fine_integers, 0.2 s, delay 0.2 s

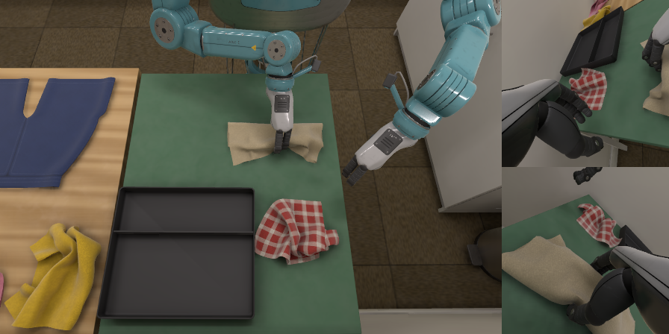R 422 0 15, 0 0 -100, 100 -4 0, 49, tips 16 20 124, 21 81 126, 4 88 125. L 553 156 97, 0 0 -100, -67 74 0, 36, tips 15 -22 124, 21 -72 126, 4 -72 126. Base. Camera 795 -90 699, -38 1 -93, 2 100 1
42220,12,1471,22634,21745,-7,4918,1560,2035,12410,2097,8142,12573,441,8764,12479,55282,15562,9721,11365,-29287,37,3570,1483,-2161,12434,2124,-7242,12557,368,-7219,12562,0,0,0

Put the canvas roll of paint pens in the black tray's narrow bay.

42201,-11,1351,22635,21751,-39,1881,1628,3675,12079,2066,6574,12357,443,7467,12439,55260,15543,9742,11364,-29288,41,3593,1493,-2138,12436,2122,-7248,12554,370,-7225,12558,-2,-8,-2
